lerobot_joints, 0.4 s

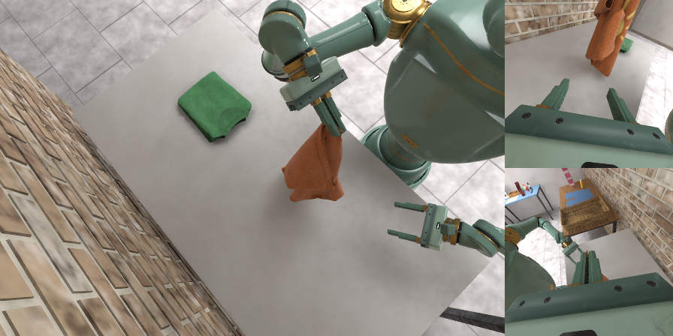R joints 83 23 -14 96 144 -128 -144, 458 -110 1368, 12 86 -50, 99 -14 0, 3. L joints 32 70 -55 135 68 -24 2, 378 124 1003, 42 -80 -44, -88 -47 0, 71. Torso joints 364. Base. Camera 729 3 1979, -16 -26 -95, -74 67 -6
{"right_j1.pos": 82.6, "right_j2.pos": 22.8, "right_j3.pos": -14.4, "right_j4.pos": 96.5, "right_j5.pos": 144.2, "right_j6.pos": -128.1, "right_j7.pos": -144.2, "right_grip.pos": 3, "left_j1.pos": 32.3, "left_j2.pos": 69.7, "left_j3.pos": -55.4, "left_j4.pos": 135.4, "left_j5.pos": 68.3, "left_j6.pos": -24.5, "left_j7.pos": 1.8, "left_grip.pos": 64, "t1.pos": 364.3, "forward.pos": 0.0, "left.pos": 0.0, "turn_left.pos": 0.0}

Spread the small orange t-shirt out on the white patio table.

{"right_j1.pos": 82.6, "right_j2.pos": 22.8, "right_j3.pos": -14.4, "right_j4.pos": 96.4, "right_j5.pos": 144.2, "right_j6.pos": -128.1, "right_j7.pos": -144.2, "right_grip.pos": 5, "left_j1.pos": 34.4, "left_j2.pos": 65.0, "left_j3.pos": -55.7, "left_j4.pos": 134.6, "left_j5.pos": 68.2, "left_j6.pos": -29.5, "left_j7.pos": 4.5, "left_grip.pos": 64, "t1.pos": 364.3, "forward.pos": 0.3, "left.pos": 0.0, "turn_left.pos": 0.0}
